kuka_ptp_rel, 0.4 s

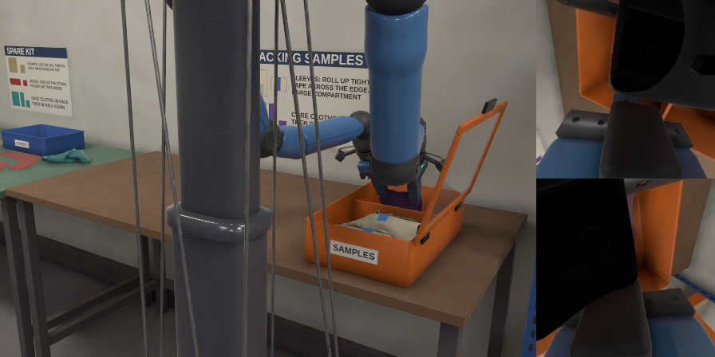R joints -13 18 82 -5 -76 -76, 623 -106 114, 41 1 -91, 91 -2 41, 4. L joints -23 22 75 -1 -70 -69, 626 -8 114, 42 -16 -89, -90 0 -43, 3. Torso joints 792. Base. Camera -805 -543 560, 81 52 -27, 54 -84 0

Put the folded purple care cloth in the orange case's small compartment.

R: PTP_REL {A1 -0.08, A2 -0.70, A3 0.57, A4 0.14, A5 -0.27, A6 0.02}
R: GRIP(0.4)
L: PTP_REL {A1 -0.06, A2 -0.74, A3 0.65, A4 0.33, A5 -0.38, A6 0.12}
L: GRIP(1.4)
